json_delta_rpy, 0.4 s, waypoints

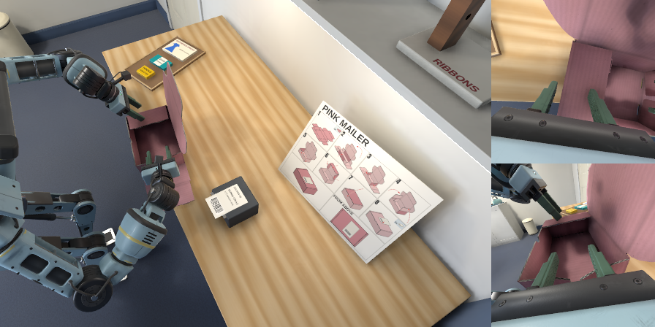R 498 -95 837, 20 95 -23, 98 -19 7, 55. L 496 97 862, 48 -5 -87, -14 -99 -2, 57. Base. Camera 482 -763 1694, 26 48 -84, 88 -47 0

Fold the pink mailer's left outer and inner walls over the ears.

{"right": {"position": {"x": -2.2, "y": 1.4, "z": -12.0}, "rotation": {"roll": -0.4, "pitch": 0.0, "yaw": 0.2}, "grip": 0.51}, "left": {"position": {"x": 3.9, "y": -3.7, "z": -39.3}, "rotation": {"roll": 1.6, "pitch": -0.1, "yaw": 0.1}, "grip": 0.47}}
